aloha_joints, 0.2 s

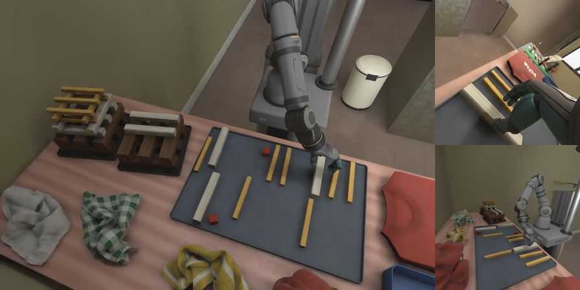R joints 40 21 59 124 30 38 -97, 367 187 62, 0 0 -100, 1 100 0, 37, tips 13 14 104, 18 64 105, 4 64 105. Torso joints 536. Base. Camera 904 56 790, -56 -23 -80, -34 94 -3
[0.703, 0.362, 1.027, 2.158, 0.520, 0.668, -1.693, 0.46, 0.013, 0.014, 0.104, 0.018, 0.064, 0.105, 0.004, 0.064, 0.105, 0.536, 0.000, 0.000, 0.000]

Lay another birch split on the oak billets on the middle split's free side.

[0.649, 0.445, 0.973, 2.153, 0.472, 0.605, -1.698, 0.46, 0.013, 0.014, 0.104, 0.018, 0.064, 0.105, 0.004, 0.064, 0.105, 0.536, 0.000, 0.000, 0.000]
